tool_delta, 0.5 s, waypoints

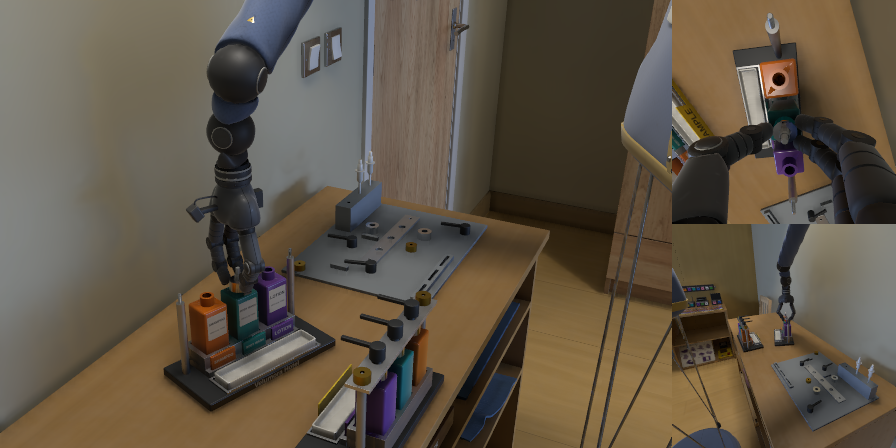R -162 681 1212, 0 100 0, -55 0 83, 26, tips 0 -25 176, 15 23 178, -15 24 177. Base. Camera 841, 0 43 90, 100 -1 0

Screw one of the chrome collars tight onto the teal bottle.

R500500501500500513498t500499501i500499500m500493501 B500500500
